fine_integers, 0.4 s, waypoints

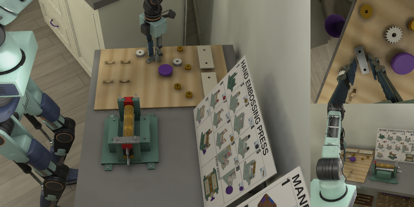R 556 179 36, -1 0 -100, 65 -76 0, 34. Base. Camera 575 -966 1046, -1 65 -76, 100 -2 -3
55630,17861,3587,-29424,-10946,118,3435,0,0,0

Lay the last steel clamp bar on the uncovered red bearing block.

55631,17862,3287,-29424,-10943,91,3437,-1,23,-1
